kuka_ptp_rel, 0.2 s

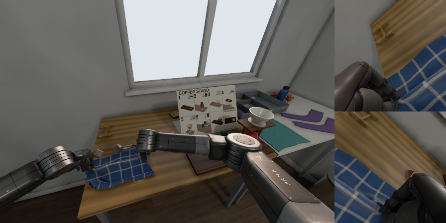R joints 79 14 -86 92 40 -77 70, 532 44 837, 0 0 -100, 98 18 0, 0, tips 15 40 125, 21 50 125, 4 49 125, -12 47 122, -28 49 109. L joints 57 59 -61 117 38 -78 65, 491 272 837, 0 0 -100, -98 -18 0, 0, tips 14 -39 125, 22 -50 126, 4 -49 125, -13 -47 122, -28 -49 109. Torso joints 245. Base. Camera 126 -11 1353, 82 -13 -55, -14 -99 1

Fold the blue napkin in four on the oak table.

R: PTP_REL {A1 1.95, A2 -0.82, A3 1.78, A4 -2.39, A5 2.42, A6 -0.44, A7 -2.66}
R: GRIP(0.2)
L: PTP_REL {A1 3.07, A2 -1.39, A3 1.41, A4 -2.04, A5 2.87, A6 -2.11, A7 -2.59}
